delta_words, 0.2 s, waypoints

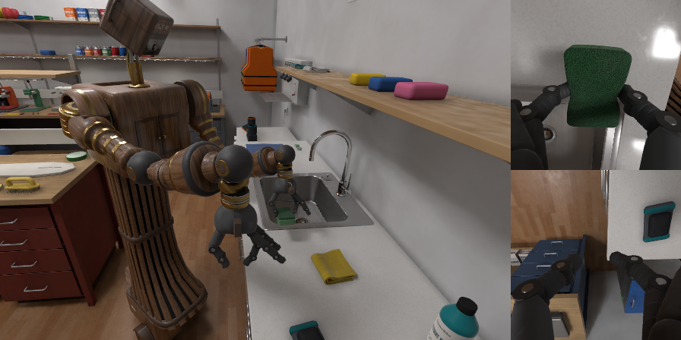R -34 438 440, 1 100 -10, 99 0 15, 31, tips 0 -25 145, 23 101 131, 0 23 147, -23 101 131. L 128 585 845, 3 97 -24, -99 0 -11, 45, tips 0 33 145, 23 -92 137, 0 -30 147, -23 -92 137. Camera 1609, 1 43 90, 100 -2 0

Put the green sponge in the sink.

R right 0t500500500i500502499m500500500r500502498 L right 22 down 2 away 55 tipnear 1 close 14t500496500i500495497m500505499r500495497
